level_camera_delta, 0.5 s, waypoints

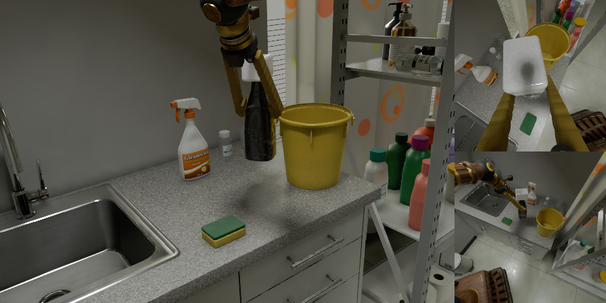R 63 264 953, 21 82 52, 93 0 -38, 67. Camera 553, -2 37 93, 100 6 0

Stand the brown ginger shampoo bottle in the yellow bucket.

R560413560502476500490
